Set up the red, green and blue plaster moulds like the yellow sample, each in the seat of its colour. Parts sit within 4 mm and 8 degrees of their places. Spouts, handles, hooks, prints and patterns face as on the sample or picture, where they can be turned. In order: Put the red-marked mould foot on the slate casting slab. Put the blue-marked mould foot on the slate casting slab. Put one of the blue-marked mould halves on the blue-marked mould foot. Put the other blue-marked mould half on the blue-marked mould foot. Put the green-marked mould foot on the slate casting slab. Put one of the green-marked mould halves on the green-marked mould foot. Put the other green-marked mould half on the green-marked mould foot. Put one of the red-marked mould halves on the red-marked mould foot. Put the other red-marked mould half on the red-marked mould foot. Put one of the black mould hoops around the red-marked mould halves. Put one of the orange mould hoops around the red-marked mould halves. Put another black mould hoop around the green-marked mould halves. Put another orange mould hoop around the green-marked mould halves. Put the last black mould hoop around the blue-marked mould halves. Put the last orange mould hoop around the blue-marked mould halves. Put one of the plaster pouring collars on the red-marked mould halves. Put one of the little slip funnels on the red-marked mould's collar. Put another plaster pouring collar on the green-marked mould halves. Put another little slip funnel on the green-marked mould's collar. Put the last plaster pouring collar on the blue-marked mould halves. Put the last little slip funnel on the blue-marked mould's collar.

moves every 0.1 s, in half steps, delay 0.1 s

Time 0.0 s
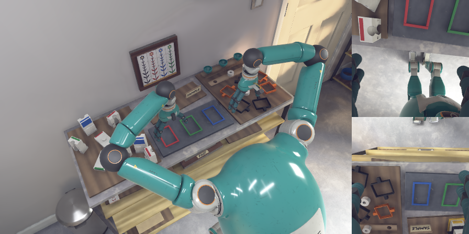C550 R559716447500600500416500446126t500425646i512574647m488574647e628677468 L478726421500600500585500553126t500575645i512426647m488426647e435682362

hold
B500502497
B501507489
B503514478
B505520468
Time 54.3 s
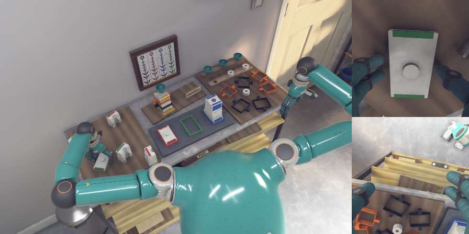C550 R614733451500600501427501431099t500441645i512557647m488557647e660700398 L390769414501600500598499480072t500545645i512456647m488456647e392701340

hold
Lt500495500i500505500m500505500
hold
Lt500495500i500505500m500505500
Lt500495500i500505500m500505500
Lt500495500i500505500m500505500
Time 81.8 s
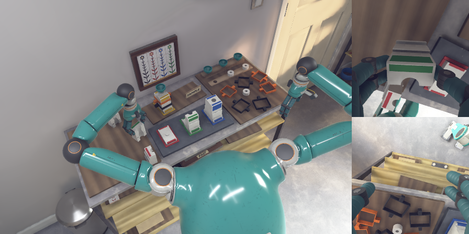C550 R614733451500600501427501431099t500441645i512557647m488557647e660700398 L439743445500600499569500572052t500535645i512466647m488466646e398692386

L591488561502518501500
L595488556501518498500
L599486549501520498500e562486579
L604488543502520501500e568482572
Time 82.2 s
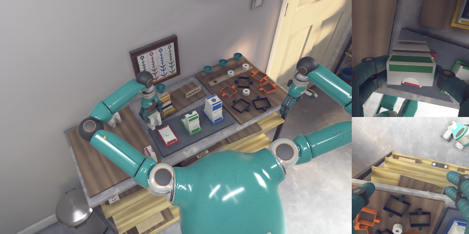C550 R614733451500600501427501431099t500441645i512557647m488557647e660700398 L456741456500600500578500563052t500535645i512466647m488466646e406690401

L605492534502518501500e570486567
L603496527500518500500e570492560
L598500522501516498500e569494552
L586506515501514498500e560496540
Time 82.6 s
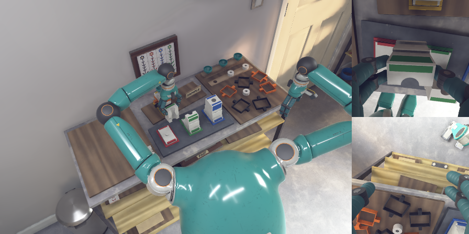C550 R614733451500600501427501431099t500441645i512557647m488557647e660700398 L479740464500600500586500551052t500535645i512466647m488466646e422688416

L569510509502510501500
L549514504502506501500
L531522502
L515524501
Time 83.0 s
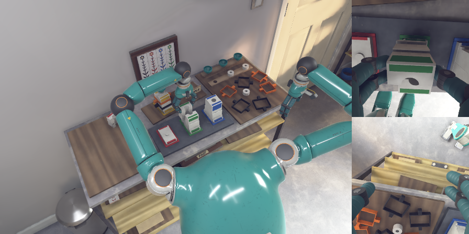C550 R614733451500600501427501431099t500441645i512557647m488557647e660701398 L494742467500600500590500544052t500535645i512466647m488466646e433688424

L504522499
hold
L498502499
hold
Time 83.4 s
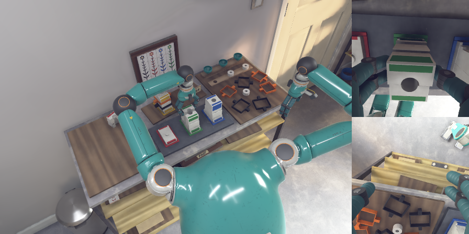C550 R614733451500600501427501431099t500441645i512557647m488557647e660701398 L496747467500600500590500544052t500535645i512466647m488466646e433690425

hold
L501502498
L501508496502500501500
L501508496
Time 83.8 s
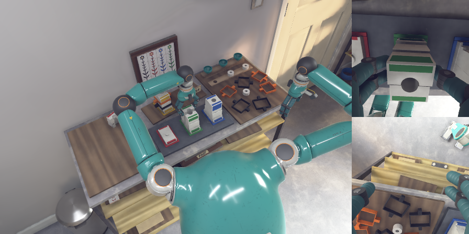C550 R614733451500600501427501431099t500441645i512557647m488557647e660701398 L496747467500600500590500544052t500535645i512466647m488466646e433690425

L501506496
L504502495
L504500495
L504498495
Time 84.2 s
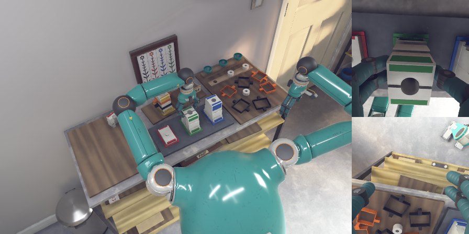C550 R614733451500600501427501431099t500441645i512557647m488557647e660701398 L496749466500600501590500544052t500535645i512466647m488466646e433691425

hold
L501498496
hold
hold
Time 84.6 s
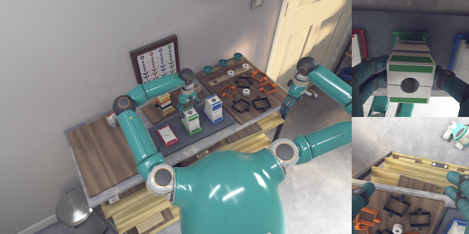C550 R614733451500600501427501431099t500441645i512557647m488557647e660701398 L497749465500600501590500544052t500535645i512466647m488466646e433691425

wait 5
L501502498t500483496i500514497m500513497
Lt500501500i500501500m500501500
Lt500501500i500499500m500499500
Lt500502500i500497500m500497500
Lt500503500i500496500m500496500
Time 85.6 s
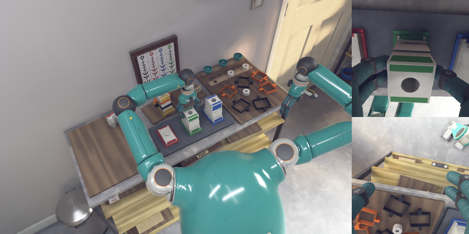C550 R614733451500600501427501431099t500441645i512557647m488557647e660701398 L497750465500600501590500544056t500538645i512464647m488464647e433691425

Lt500507500i500492500m500492500
Lt500508500i500492500m500492500
Lt500505500
Li500498500m500498500
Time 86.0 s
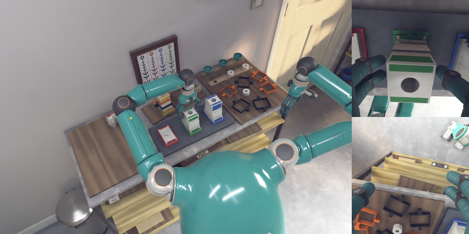C550 R614733451500600501427501431099t500441645i512557647m488557647e660701398 L497750465500600501590500544070t500545645i512457647m488457647e433691425

hold
L498488499
L498466499
L495454496500502500500
L491458490500504500500
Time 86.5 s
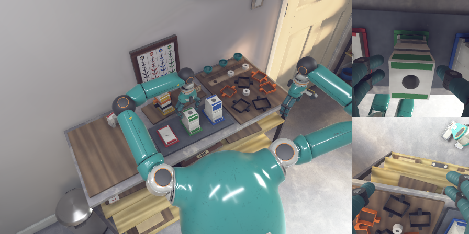C550 R614733451500600501427501431099t500441645i512557647m488557647e660701398 L497746465500600501590500544072t500545645i512456647m488456647e433689425

L481466481500512500500
L473472469500524500500
L466480463499532502500
L463488460497538501500
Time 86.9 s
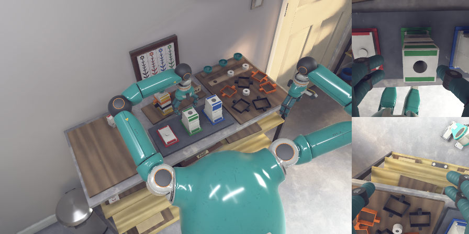C550 R614733451500600501427501431099t500441645i512557647m488557647e660701398 L493739461500600501594500535072t500545645i512456647m488456647e429687421

L461494459498538499500e456500468
L459498458500538500500e456498463
L461498459500538500500
L462502457498538499500
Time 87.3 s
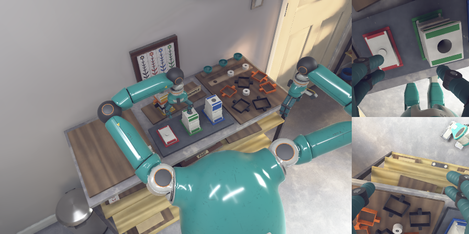C550 R614733451500600501427501431099t500441645i512557647m488557647e660700398 L485737452500600501600500508072t500545645i512456647m488456647e420686414

L461504459498538499500
L459504458499540502500
L461504459499540502500
L461506459498538499500
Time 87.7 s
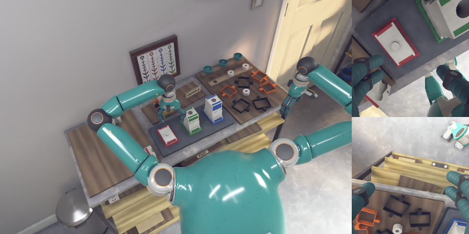C550 R614733451500600501427501431099t500441645i512557647m488557647e660700398 L476738443500600501598500479072t500545645i512456647m488456647e411689406

L461508459498538499500
L460508456500538500500
L462508457500538500500
L461510459499538502500
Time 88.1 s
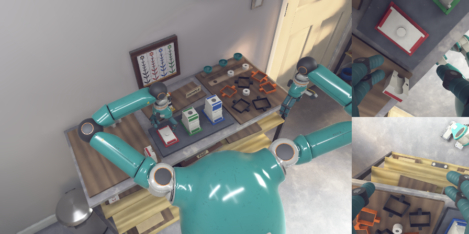C550 R614733451500600501427501431099t500441645i512557647m488557647e660700398 L468739434500600501588500452072t500545645i512456647m488456647e403692397

L461512459499538502500e472506446
L461512459498538499500e474504440
L463514460498540499500
L463516460500540500500
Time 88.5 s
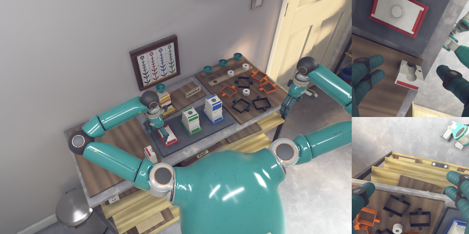C550 R614733451500600501427501431099t500441645i512557647m488557647e660700398 L459741425500600501570501429072t500545645i512456647m488456647e397693384

L464520462500534500500
L466524463500528500500
L472530471499518502500
L481532483499508502500
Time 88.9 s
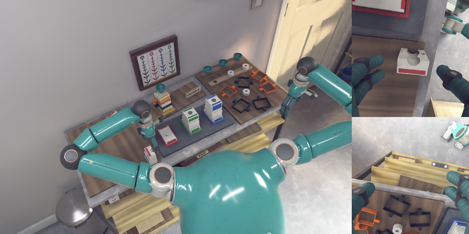C550 R614733451500600501427501431099t500441645i512557647m488557647e660700398 L451747415500600501548501413072t500545645i512456647m488456647e392696368

L492526493
L497512497
hold
hold
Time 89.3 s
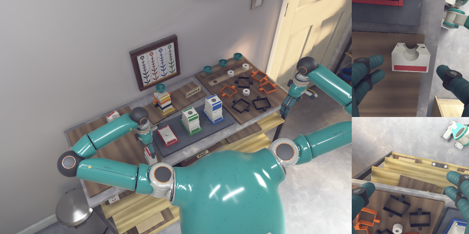C550 R614733451500600501427501431099t500441645i512557647m488557647e660700398 L449751414500600501547501412072t500545645i512456647m488456647e391697366

hold
hold
L502512501
L501524503
L499530502
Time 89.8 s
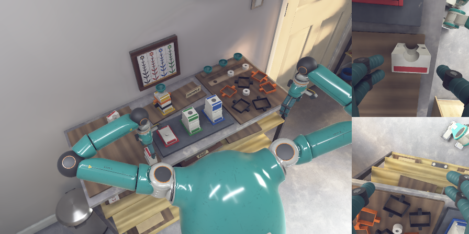C550 R614733451500600501427501431099t500441645i512557647m488557647e660700398 L449753414500600501547501412072t500545645i512456647m488456647e391697366

L500530500
L500524500e496518505
L500516500e494526506
L500510500e496518505
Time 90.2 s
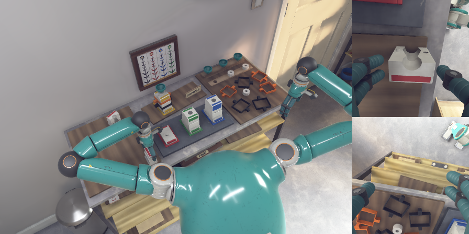C550 R614733451500600501427501431099t500441645i512557647m488557647e660700398 L449758414500600501547501412072t500545645i512456647m488456647e391699367

Le497506501
hold
hold
Lt500495500i500504500m500504500
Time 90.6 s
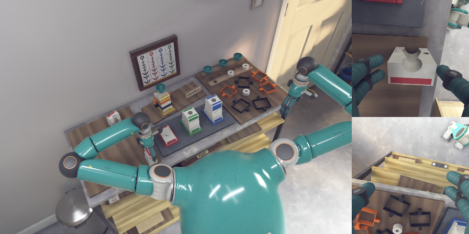C550 R614733451500600501427501431099t500441645i512557647m488557647e660700398 L449759414500600501547501412072t500545645i512456647m488456647e390702368

Li500505500m500505500
Lt500495500i500505500m500505500
Lt500495500i500505500m500505500
Lt500495500i500505500m500505500
